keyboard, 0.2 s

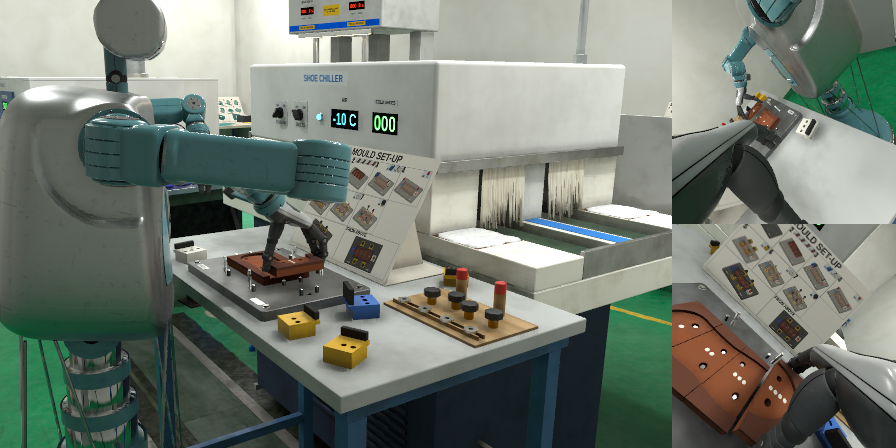R -85 371 1255, 0 100 1, 83 0 55, 96, tips 15 -15 122, 21 109 123, 4 108 124. L -364 289 1678, 0 100 0, -39 0 92, 96, tips 15 22 117, 21 -115 119, 4 -115 120. Base. Camera 442, 0 23 97, 100 -1 0

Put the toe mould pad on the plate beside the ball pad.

R> f4 w1 x3 thumb -1 -1 0
